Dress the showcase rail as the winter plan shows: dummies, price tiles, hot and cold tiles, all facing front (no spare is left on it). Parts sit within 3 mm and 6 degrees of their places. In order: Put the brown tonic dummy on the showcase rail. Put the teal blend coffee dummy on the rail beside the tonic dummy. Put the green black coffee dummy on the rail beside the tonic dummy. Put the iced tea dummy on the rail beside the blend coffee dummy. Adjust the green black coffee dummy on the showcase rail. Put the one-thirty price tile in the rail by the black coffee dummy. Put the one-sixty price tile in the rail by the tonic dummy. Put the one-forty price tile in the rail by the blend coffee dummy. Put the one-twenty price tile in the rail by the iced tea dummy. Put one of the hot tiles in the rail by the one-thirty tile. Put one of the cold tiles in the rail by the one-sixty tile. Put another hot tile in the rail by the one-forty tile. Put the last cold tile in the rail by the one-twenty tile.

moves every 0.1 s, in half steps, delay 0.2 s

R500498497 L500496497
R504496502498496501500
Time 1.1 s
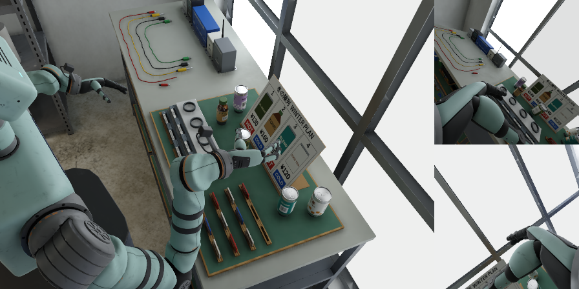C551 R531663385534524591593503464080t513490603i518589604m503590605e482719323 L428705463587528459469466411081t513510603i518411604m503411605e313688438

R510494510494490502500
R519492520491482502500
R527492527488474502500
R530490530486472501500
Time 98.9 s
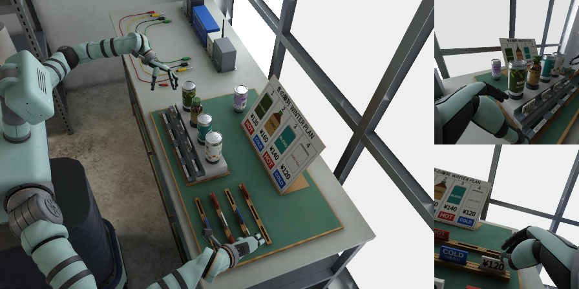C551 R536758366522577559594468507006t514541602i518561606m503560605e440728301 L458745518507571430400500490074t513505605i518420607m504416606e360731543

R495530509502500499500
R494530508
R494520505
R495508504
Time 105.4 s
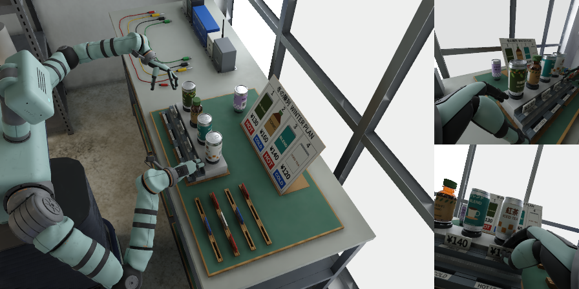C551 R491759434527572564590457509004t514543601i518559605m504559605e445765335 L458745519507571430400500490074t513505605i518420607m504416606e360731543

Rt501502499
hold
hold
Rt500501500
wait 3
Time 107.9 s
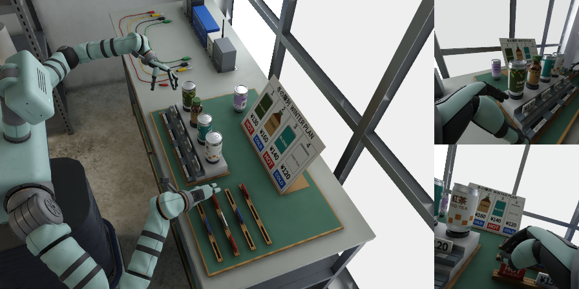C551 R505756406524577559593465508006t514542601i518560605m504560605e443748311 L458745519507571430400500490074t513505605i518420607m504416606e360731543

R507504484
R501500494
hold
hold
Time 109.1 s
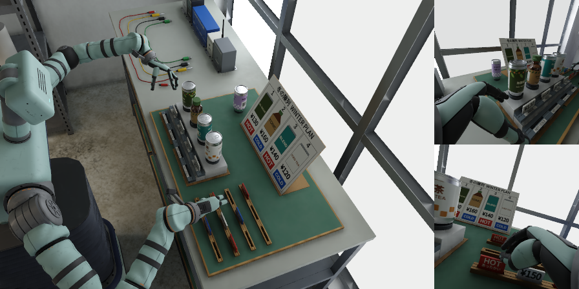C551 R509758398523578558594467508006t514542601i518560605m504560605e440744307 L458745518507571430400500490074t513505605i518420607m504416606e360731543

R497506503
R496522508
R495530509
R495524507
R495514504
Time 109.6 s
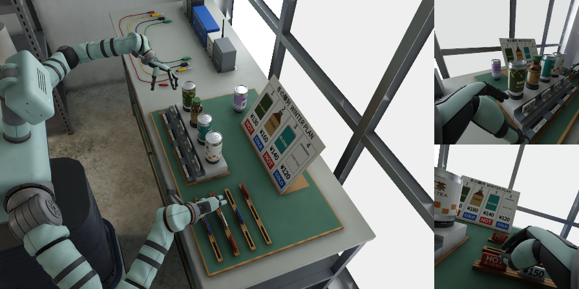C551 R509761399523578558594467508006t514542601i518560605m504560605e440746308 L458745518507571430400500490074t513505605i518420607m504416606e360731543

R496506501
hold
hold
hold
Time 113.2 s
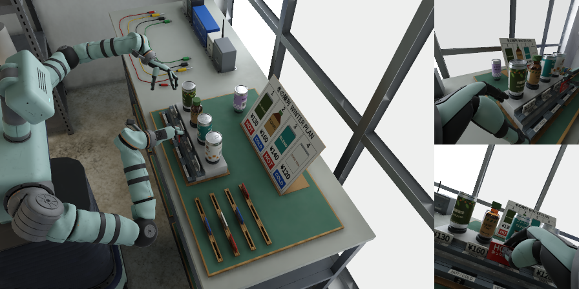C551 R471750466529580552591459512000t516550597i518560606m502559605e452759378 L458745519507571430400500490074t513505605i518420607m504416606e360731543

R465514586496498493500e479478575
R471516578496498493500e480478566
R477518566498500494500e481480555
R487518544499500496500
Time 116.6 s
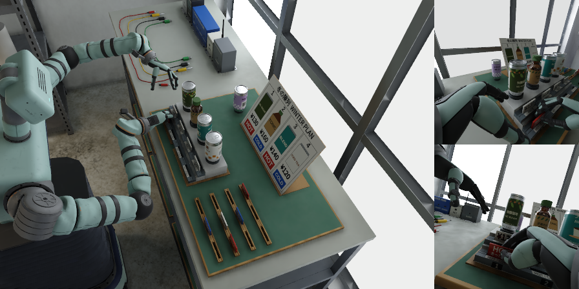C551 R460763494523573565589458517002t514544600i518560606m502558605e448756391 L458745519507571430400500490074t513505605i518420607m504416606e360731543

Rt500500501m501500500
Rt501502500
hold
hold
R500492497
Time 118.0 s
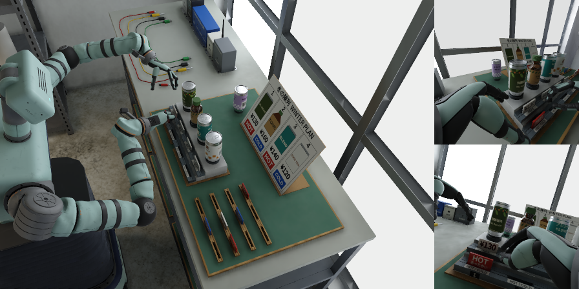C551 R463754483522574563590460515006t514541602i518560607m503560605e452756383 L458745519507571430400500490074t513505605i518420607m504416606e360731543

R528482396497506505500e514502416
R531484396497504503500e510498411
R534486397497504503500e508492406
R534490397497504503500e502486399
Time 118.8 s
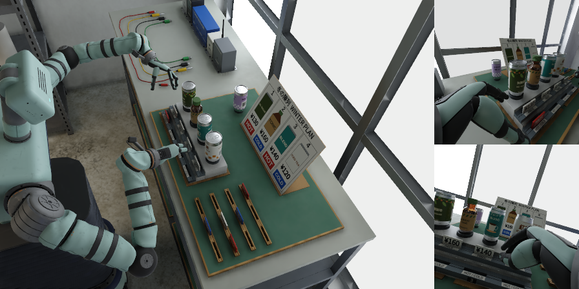C551 R477748438522578559593465511007t514541602i518560607m503560605e455755343 L458745519507571430400500490074t513505605i518420607m504416606e360731543

R538504398498502501500e458456389
R538508401e450454396
R539510400500502500500e442450405
R539514400e438446416
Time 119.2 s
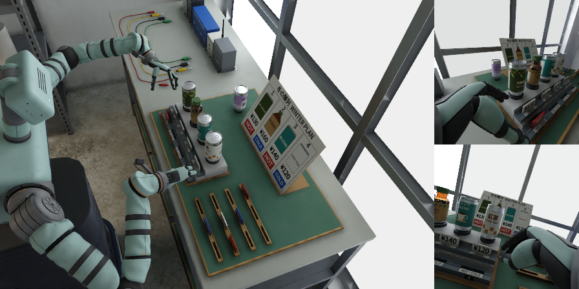C551 R486749416522579557594467510007t514541602i518560607m503560605e448747317 L458745519507571430400500490074t513505605i518420607m504416606e360731543

R539516403500502500500e440444430
R539518406e445448447
R537518410e453454459
R535518419499502498500e465458470
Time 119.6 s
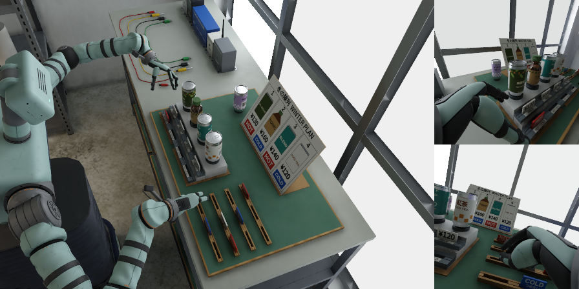C551 R494752394522579557594467510007t514541602i518560607m503560605e435734298 L458745518507571430400500490074t513505605i518420607m504416606e360731543

R526516440
R518512459
R508506478500502500500
hold
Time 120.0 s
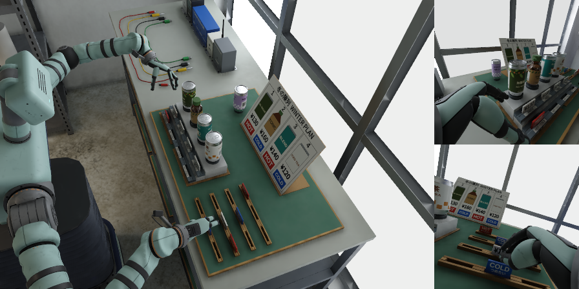C551 R502757377523579557594467509007t514541602i518560607m503560605e426725290 L458745518507571430400500490074t513505605i518420607m504416606e360731543

R497498500
hold
hold
hold
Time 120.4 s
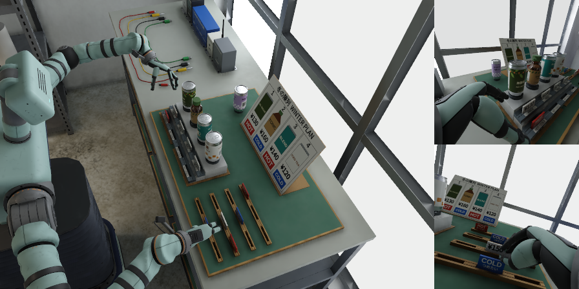C551 R503758374523579556594467509007t514541602i518560607m503560605e425724290 L458745518507571430400500490074t513505605i518420607m504416606e360731543

hold
R496498501
hold
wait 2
R497512505
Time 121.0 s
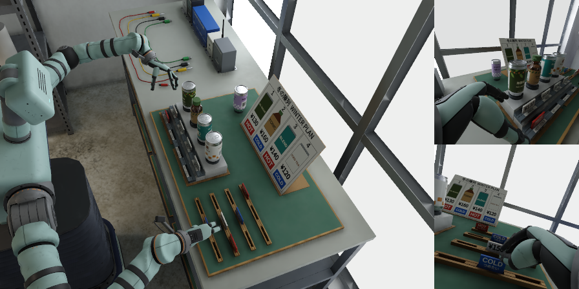C551 R503758375523579556594467508007t514541602i518560607m503560605e425724290 L458745518507571430400500490074t513505605i518420607m504416606e360731543

R495528512502500499500
R493528511
R494520505
R494510502
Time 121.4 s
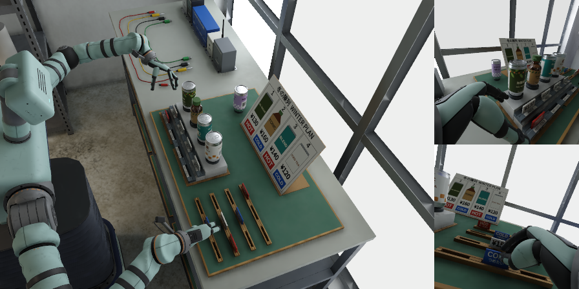C551 R503762376523579557594466508007t514541602i518560607m503560605e425729291 L458745518507571430400500490074t513505605i518420607m504416606e360731543

hold
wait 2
Rt502508496i500498500m500498500
hold
Rt502508496m500499500
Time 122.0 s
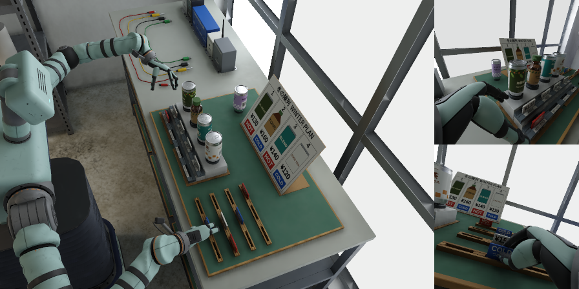C551 R502765377523579557594466508007t514541602i518560607m503560605e425733291 L458745518507571430400500490074t513505605i518420607m504416606e360731543

Rt501508495
Rt501508495
Rt501508495m500499500
Rt501508495m500498499
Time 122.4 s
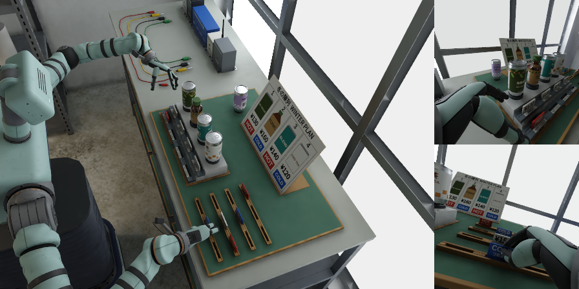C551 R502765377523579557594466508000t516548599i518560607m503559605e425733291 L458745518507571430400500490074t513505605i518420607m504416606e360731543

Rt501508495m500497499
Rm500496499
hold
hold
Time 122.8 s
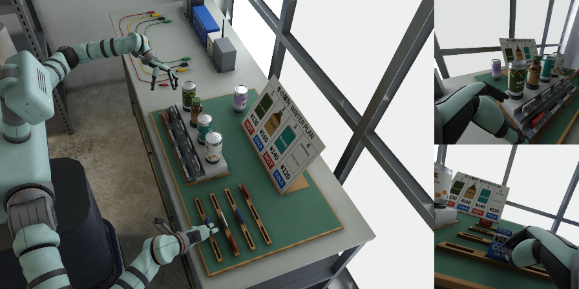C551 R502764377523579557594466508000t516550597i518562607m503560605e425733291 L458745518507571430400500490074t513505605i518420607m504416606e360731543

R500492500
R500486500
R497472503
R492460512499498498500
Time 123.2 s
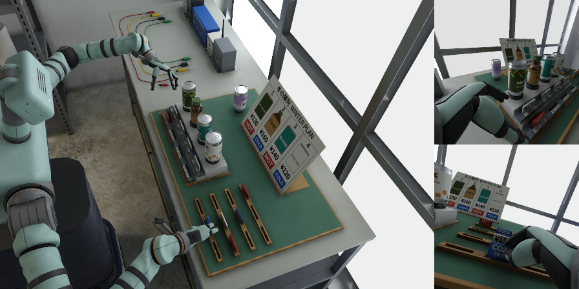C551 R502764377523579557594466508000t516550597i518562607m503560606e425733291 L458745518507571430400500490074t513505605i518420607m504416606e360731543

R482460541496498495500m500499499
R472470570496500493500
R465482586496500493500m501498499
R463492593495498491500t500505497m501496499
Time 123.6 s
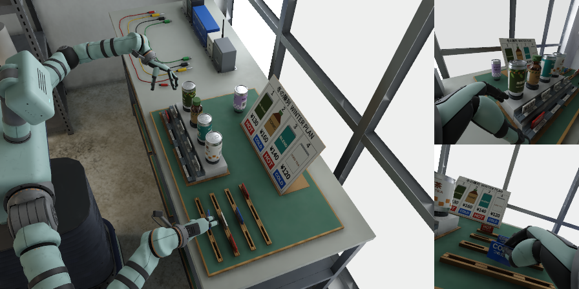C551 R501757381524579556593465510000t516551596i518562607m503560606e427730292 L458745518507571430400500490074t513505605i518420607m504416606e360731543

R464498597495498491500
R464500597495498491500e553568589
R462500599494498492500e548560595
R464500597495500494500e540558605
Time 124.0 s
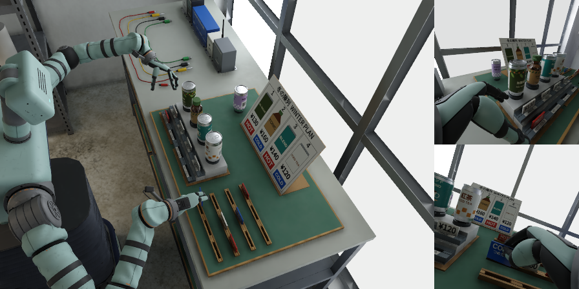C551 R494756401529580553591460511000t516552596i518562607m504560605e438746305 L459745518507571430400500490074t513505605i518420607m504416606e360731543

R464498597498500494500e532554611
R464498595498498494500e524546610
R464496595498498494500e518536612
R464494595496500495500e511526613
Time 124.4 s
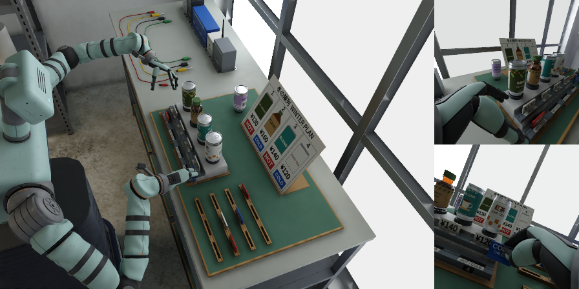C551 R486756423533580550589455513000t516552596i518562607m504560605e447759328 L458745519507571430400500490074t513505605i518420607m504416606e360731543

R464492595497500497500e504518611
R464492595e498510608
R463494593500500497500e493504602
R462494592e491496596
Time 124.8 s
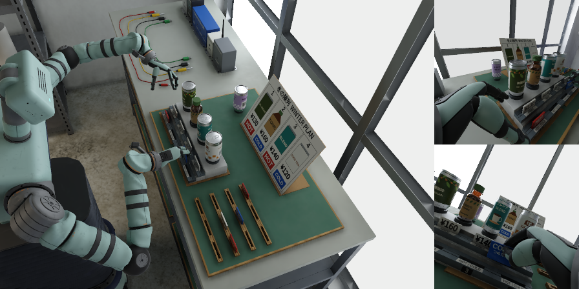C551 R479756445536580548587453514000t516552596i518562607m504560605e449766354 L458745519507571430400500490074t513505605i518420607m504416606e360731543

R466498585499498498500
R472502573
R481506549502500499500
R490512529502500499500
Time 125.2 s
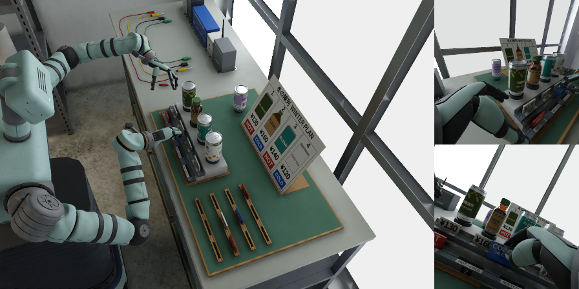C551 R471756466537580548586451515000t516552596i518562607m504560605e446766375 L458745519507571430400500490074t513505605i518420607m504416606e360731543

R496508514
R498500501
hold
hold
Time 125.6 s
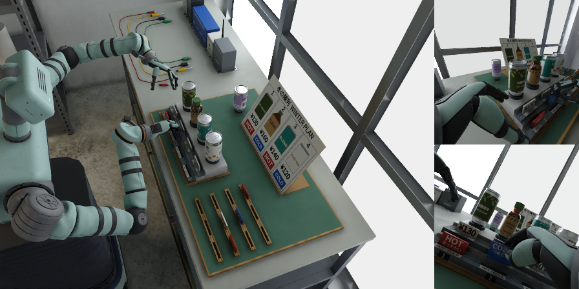C551 R468758474538580548586451515000t516552596i518562607m504560605e444765382 L458745519507571430400500490074t513505605i518420607m504416606e360731543

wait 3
R499496496
hold
R500496497
Re509492498
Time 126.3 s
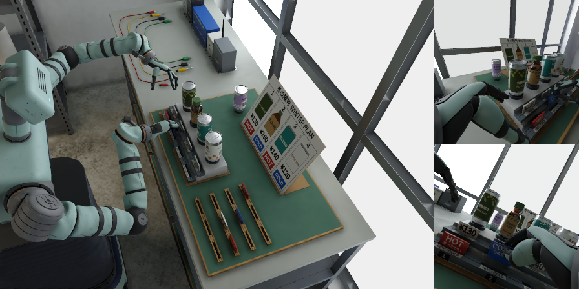C551 R468758474537579548586451515000t516552596i518562607m504560605e444765382 L458745519507571430400500490074t513505605i518420607m504416606e360731543

hold
R499498496500494500500
R498500494498484501500
R496502493498478504500
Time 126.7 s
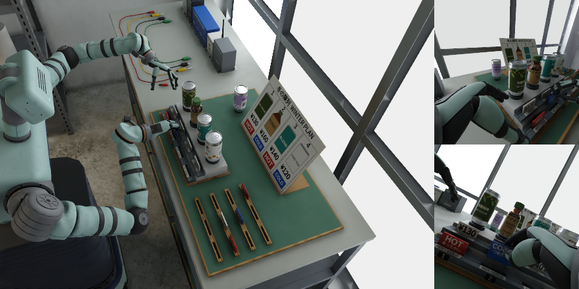C551 R469758474537579548586451515000t516552596i518562607m504560605e445765382 L458745519507571430400500490074t513505605i518420607m504416606e360731543

R496502493497476505500
R496502493498480504500
R499504496500490503500
R499506498
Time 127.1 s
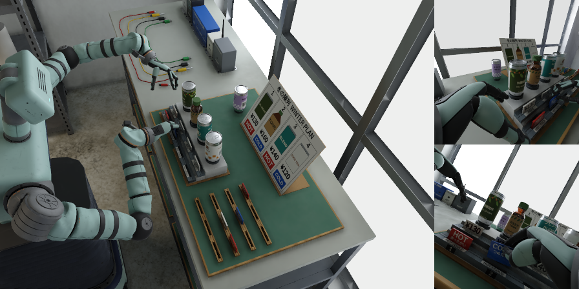C551 R468759473528581551584453528000t516552596i518562607m504560605e449762376 L458745519507571430400500490074t513505605i518420607m504416606e360731543

R497508500503500500500
R497508500508500504500
R500508497512500505500e500504484
R502508493515500509500e501506479
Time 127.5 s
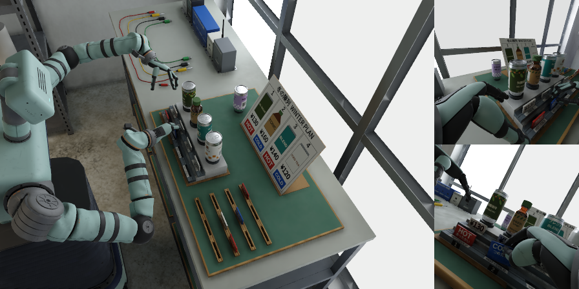C551 R467761473524581554583454531000t516552596i518562607m504560605e450763373 L458745519507571430400500490074t513505605i518420607m504416606e360731543

R501506492519500510500e496510477
R502504493516500507500
R502500496508500504500
hold
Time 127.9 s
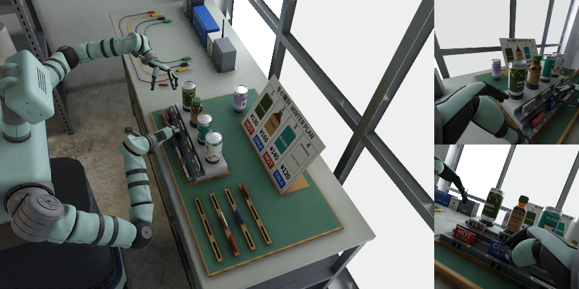C551 R468763473520576562586456527000t516552596i518562607m504560605e449764369 L458745519507571430400500490074t513505605i518420607m504416606e360731543

R499496498
hold
Rt498492504i500500501m499501500
Ri500500501
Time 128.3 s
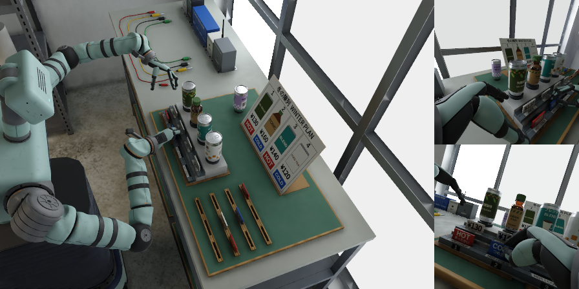C551 R468763473518574564587457525000t516551596i518562607m504560605e449765368 L458745519507571430400500490074t513505605i518420607m504416606e360731543

Rt498492504i500500499
Rt498493503i500500499
Rt499497502
Rt500499501
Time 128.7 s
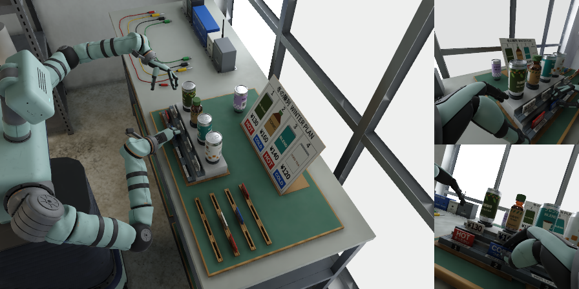C551 R468763473518574564587457525004t515544600i518562607m503560605e449765368 L458745519507571430400500490074t513505605i518420607m504416606e360731543

hold
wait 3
R500492497
R499486496
R501478494
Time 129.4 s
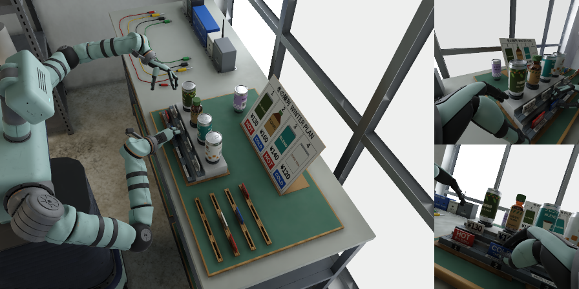C551 R468763473518574564587457525007t514542602i518563607m503560605e449765368 L458745519507571430400500490074t513505605i518420607m504416606e360731543

R504472489
R510466471500502500500
R518464449e515486464
R529466429501504502500e520482442
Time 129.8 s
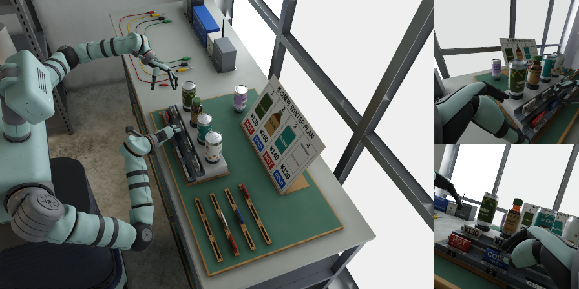C551 R469759471518574564587457525007t514542602i518563607m503560605e450764368 L458745519507571430400500490074t513505605i518420607m504416606e360731543

R538468417500504503500e518480428
R545474413500504503500e513476422
R548476414500504503500e509472417
R551480414500506503500e506468417
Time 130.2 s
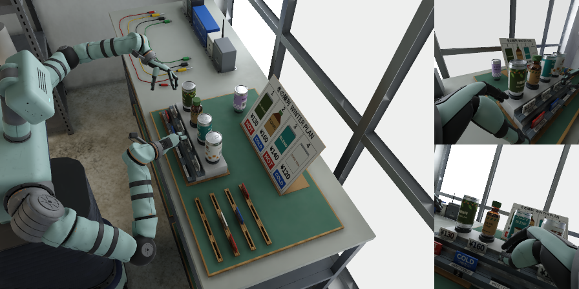C551 R476752455519575564588458523007t514542602i518563607m503560605e453761356 L458745519507571430400500490074t513505605i518420607m504416606e360731543

R556484417500506503500
R561490421500506503500
R567494424500506503500
R573498429498506504500
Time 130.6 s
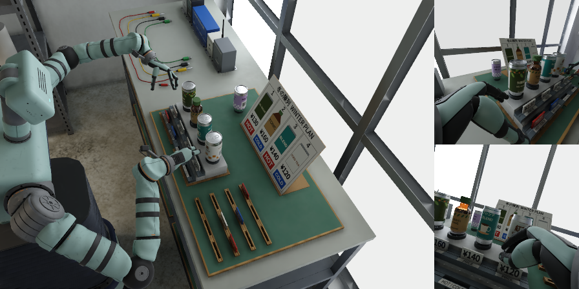C551 R488749437520575563590460519007t514542602i518563607m503560605e454754337 L458745519507571430400500490074t513505605i518420607m504416606e360731543

R577502436498506504500
R581508441500508503500e496470467
R583512447500508503500
R585516453500508503500
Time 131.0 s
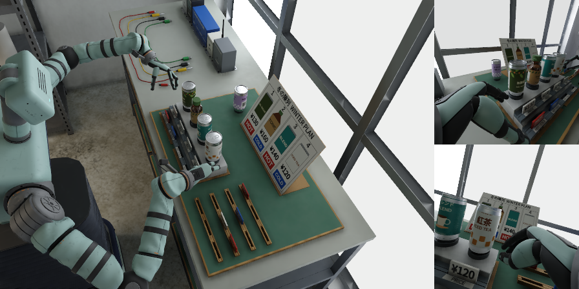C551 R505749422520576562592463516007t514542602i518563607m503560605e453747324 L458745519507571430400500490074t513505605i518420607m504416606e360731543

R586518457500508503500
R580520462500508503500
R571520470500506503500
R553516479501506502500
